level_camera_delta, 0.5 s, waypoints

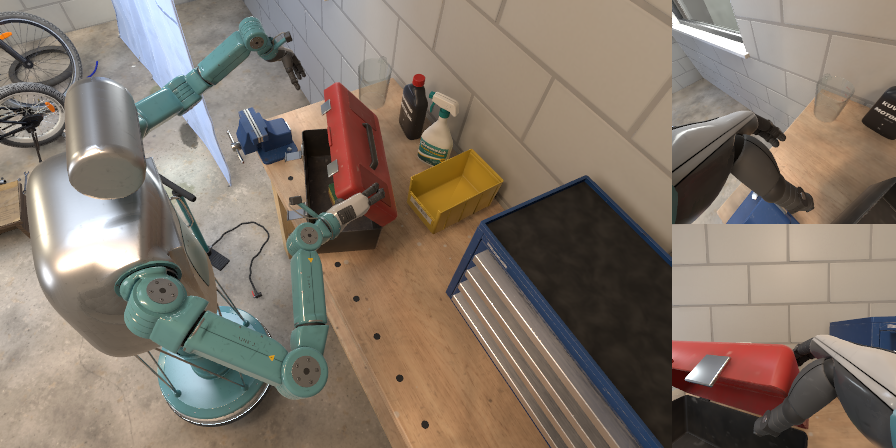R 57 896 676, 20 57 80, 90 -42 7, 85, tips 15 -3 125, 21 96 125, 4 97 126. L -117 922 1152, 48 82 -31, -7 -31 -95, 84, tips 15 3 124, 21 -96 125, 4 -96 125. Camera 2027, 0 84 55, 100 0 0

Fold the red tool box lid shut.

R459528501494470470499t500500500i500500500m500500500 L500500500500500500499t500499501i500500500m500500500
